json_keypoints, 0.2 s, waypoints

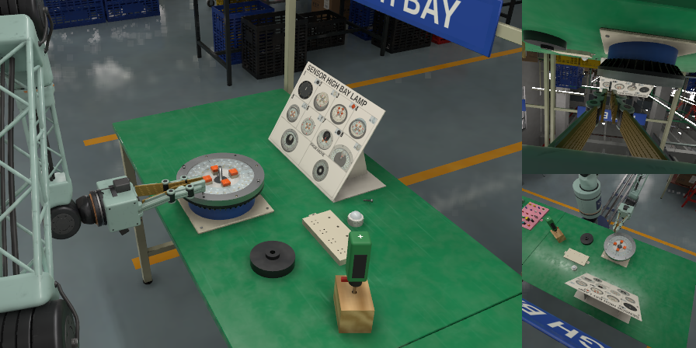R 522 -436 137, 0 -100 -2, 100 0 1, 9. Camera -592 -102 913, 76 -36 -54, -43 -90 -1
{"arm": {"points": [522.2, -316.1, 139.8, 507.5, -436.0, 136.8, 536.8, -436.0, 137.1]}}

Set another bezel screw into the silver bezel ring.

{"arm": {"points": [522.2, -316.1, 135.5, 512.1, -436.0, 131.9, 532.1, -436.0, 132.4]}}
